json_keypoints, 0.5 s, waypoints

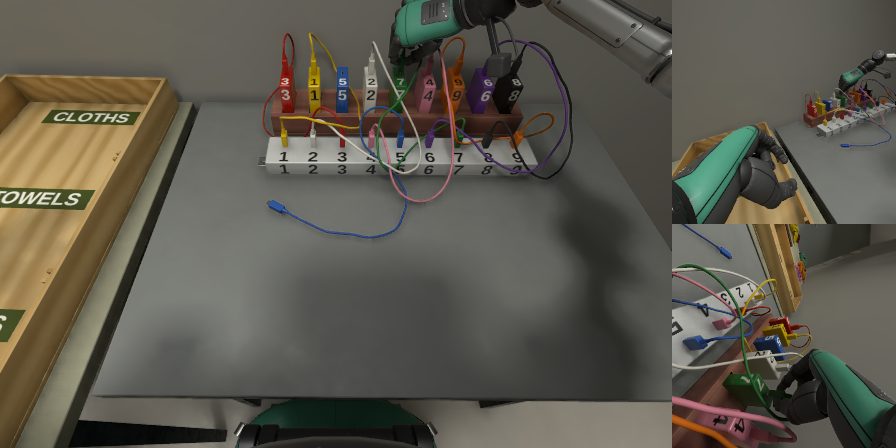R 716 -123 138, 56 7 -82, -1 100 8, 0, tips 15 37 124, 17 56 125, 7 45 63, -10 43 56, -22 41 51. L 342 398 193, 16 -55 -82, -96 11 -26, 13, tips 15 -28 124, 15 -67 125, 6 -44 74, -10 -40 66, -21 -39 59. Base. Head 0 48. Camera 140 0 461, 55 0 -83, 0 -100 0
{"right": {"points": [648.0, -131.0, 236.7, 715.7, -132.9, 137.1, 715.5, -113.0, 138.6], "thumb": [15.3, 36.8, 124.4], "index": [17.3, 56.4, 125.3], "middle": [6.8, 45.0, 62.9], "ring": [-9.9, 43.4, 56.2], "little": [-22.4, 41.3, 50.6]}, "left": {"points": [322.7, 464.5, 291.4, 326.7, 400.2, 188.9, 357.8, 396.6, 197.5], "thumb": [14.8, -27.5, 124.4], "index": [15.3, -66.6, 125.1], "middle": [6.4, -43.5, 74.1], "ring": [-9.8, -40.4, 65.8], "little": [-21.0, -39.4, 59.2]}, "base": [0.0, 0.0, 0.000], "head": [-0.001, 0.836]}

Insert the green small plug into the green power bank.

{"right": {"points": [651.3, -130.8, 237.5, 715.6, -133.2, 135.7, 715.5, -113.2, 137.2], "thumb": [19.5, 50.7, 119.5], "index": [19.0, 41.9, 119.5], "middle": [6.8, 45.2, 63.5], "ring": [-10.0, 43.5, 56.1], "little": [-22.1, 41.4, 50.5]}, "left": {"points": [323.0, 464.6, 291.4, 326.9, 400.2, 188.9, 358.0, 396.6, 197.5], "thumb": [14.9, -27.6, 124.4], "index": [15.1, -66.3, 125.0], "middle": [6.4, -43.6, 74.3], "ring": [-9.8, -40.3, 64.9], "little": [-21.4, -39.3, 58.6]}, "base": [0.0, -0.1, 0.000], "head": [-0.003, 0.833]}
